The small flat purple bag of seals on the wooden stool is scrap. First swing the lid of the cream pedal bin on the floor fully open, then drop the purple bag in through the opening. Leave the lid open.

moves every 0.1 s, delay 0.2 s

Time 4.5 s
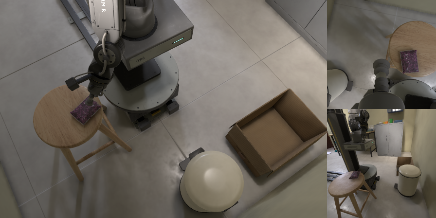C567 R445678333456580459419484557040e474567403

hold
R503503500501499498500
R507508500504499496500
R512513500507498492500
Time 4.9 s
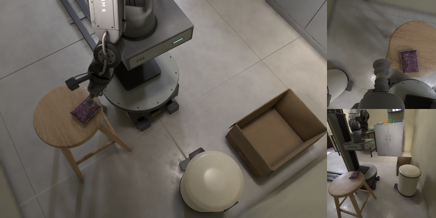C567 R445679333456580459419484556040e474567403

R516517500509497489500
R519520499509496487500
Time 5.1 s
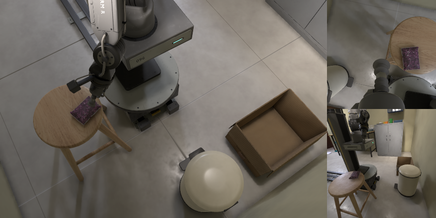C567 R447681333460583462418485555040e474567402

R523524498508495487500
R528530499505495486500
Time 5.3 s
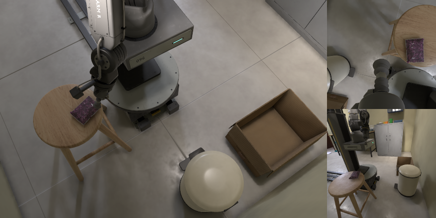C567 R451685333469589467415489552040e473568399

R533535500502494485500
R534536500499494484500
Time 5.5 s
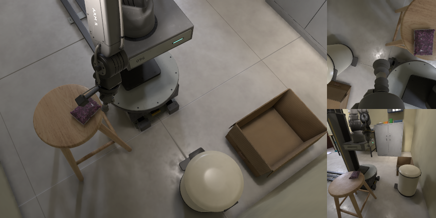C567 R457691333479593471412495548040e471570394

R534536499498495483500
R533534499498495482500
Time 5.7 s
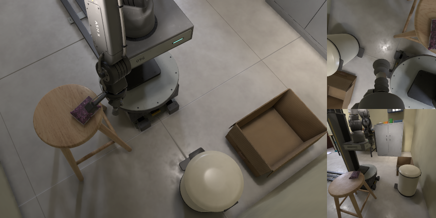C567 R464699333491595471410505544040e470572387

R531533500498495482500e501524463
R530532500497495483500e498528463
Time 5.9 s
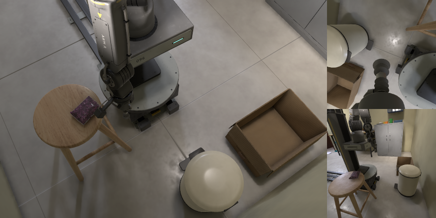C567 R472707332505595470410518541040e474576379

R530531499495496483500
R529531499494496483500
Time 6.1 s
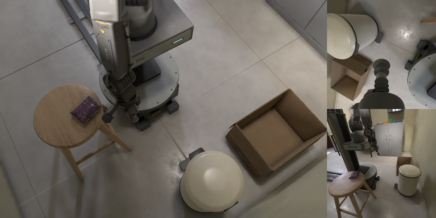C567 R479714332519593469412530537040e474582370

R528530500493496483500
R528530500492497483500
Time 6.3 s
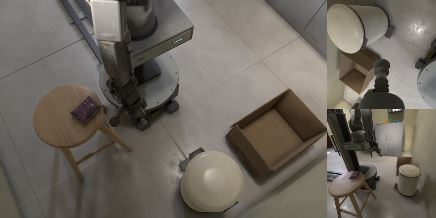C567 R486721332532589466416543533040e475589362

R529531499491498484500
R531533499492497485500
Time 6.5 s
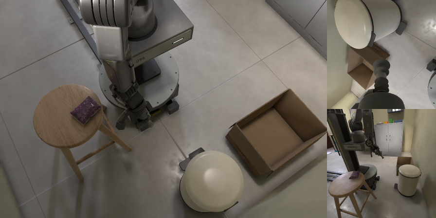C567 R492728332544582463421555528040e474598354

R534535499493496486500
R536537499495496489500e502555481
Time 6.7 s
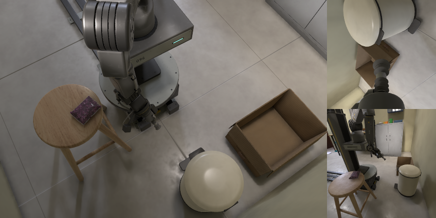C567 R499735332554574459428565522040e474609347

R536538500496497494500e509549486
R536537499494498499500
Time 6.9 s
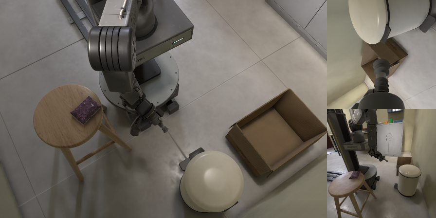C567 R504741332560568457433572518040e474621341

R535537499492500504500
R531532500491502507500
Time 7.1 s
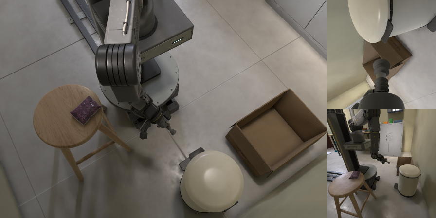C567 R514752331565563457436576513040e476633338

R524525500491503509500
R516517500492503508500
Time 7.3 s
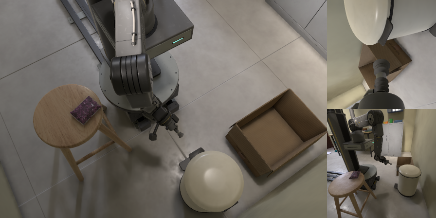C567 R522760331562562452433574508040e482642337

R510511500494502506500
R506506500497501503500
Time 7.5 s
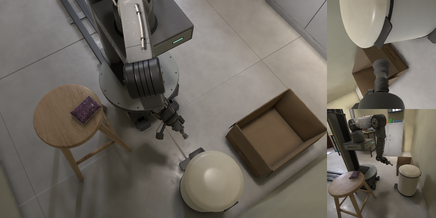C567 R527765331557562447428570505040e490648338

hold
hold
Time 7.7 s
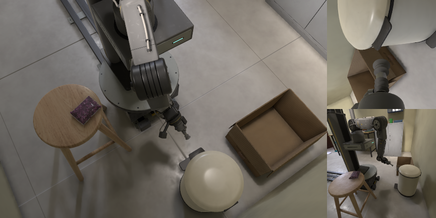C567 R529767331554562444426567503040e494651338

R500501499
R501511498
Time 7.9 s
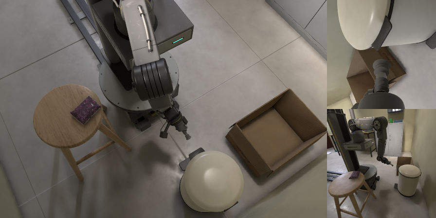C567 R529767331554562444426567503040e495652339

R502522497499500500500e498522501
R504530494
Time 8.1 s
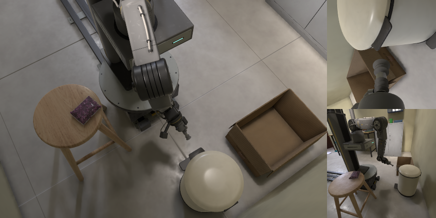C567 R529768331554562443426567503040e495652339

R506534490499500499500
R508530486498500498500
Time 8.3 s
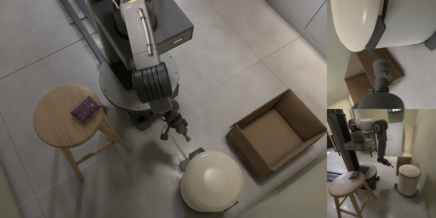C567 R530774330554562443426567502040e495657339

R510522482
R511512482499500499500
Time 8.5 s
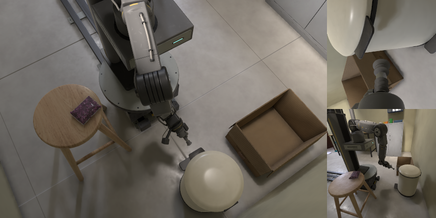C567 R531782327555561443427568502040e495664340

R510505484e501505502
R507499488e500501500
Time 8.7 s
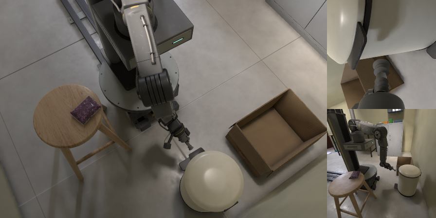C567 R534786323556559442427569501040e496670342

R505495491e501497499
R503492495e501493498
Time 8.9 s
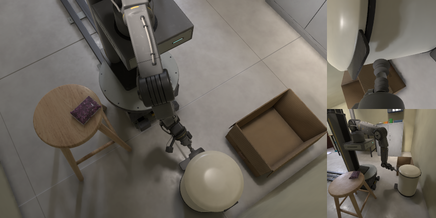C567 R536786320556559442428569501040e496671342

R501489498e499490497
R500487499
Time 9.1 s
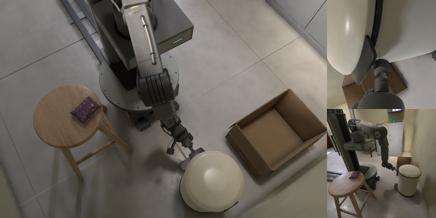C567 R537785318556559442428569501040e497670342

R500485499
R501481499
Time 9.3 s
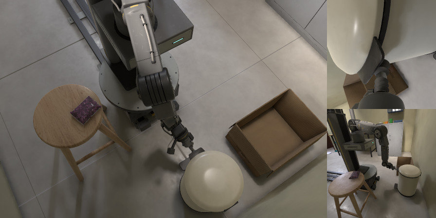C567 R537783318556559442428569501040e496668341

R502475497
R503465495
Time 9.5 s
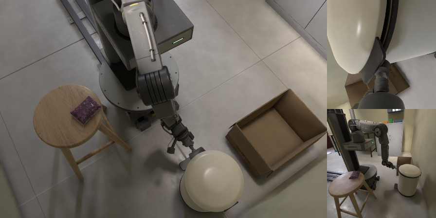C567 R537779318556559442428569501040e496664341

R505457492499500499500e496459496
R508453487e496456499
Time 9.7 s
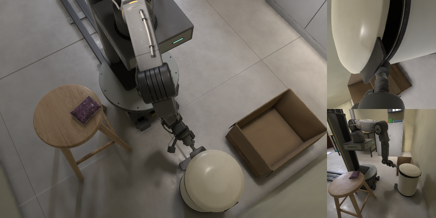C567 R537772317556559442428569501040e497659340

R510451483e497452502
R513452480e499455505
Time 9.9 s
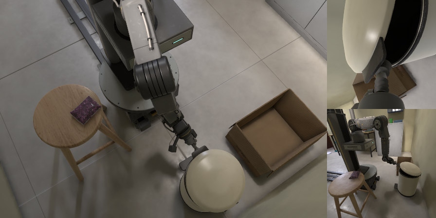C567 R538765316556558441428569500040e496650339

R515455476e500459507
R517458472e500465508
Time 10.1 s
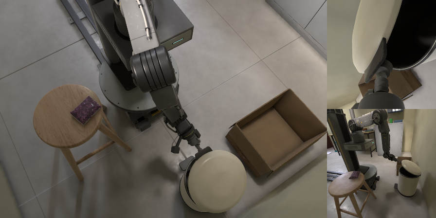C567 R541751311556558441428570500040e496640339

R519460468499500499500e500471508
R521465466e501479507
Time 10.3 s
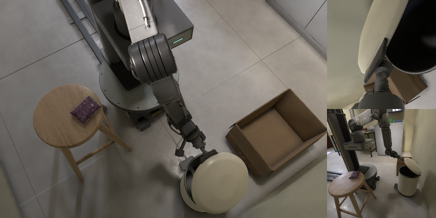C567 R543744307556558441428570500040e496630341

R522469463e502485506
R523473460e503492504
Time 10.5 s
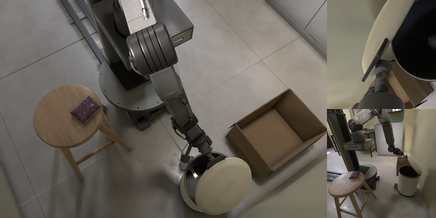C567 R549733298557557441429570500040e496624343

R525477459e504501501
R524482460e504508498
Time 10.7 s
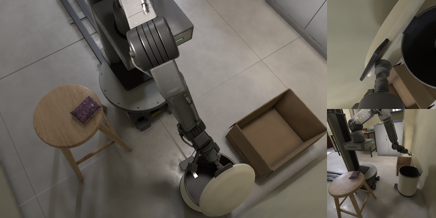C567 R554727290557557441429570500040e496620344

R522487462e504514496
R520492467499500499500
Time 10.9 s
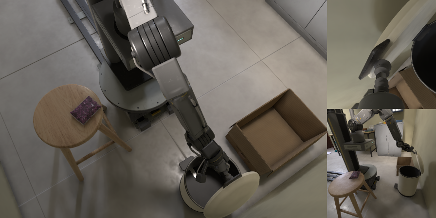C567 R560722281557557441429570500040e497620344

R517495472
R514497477
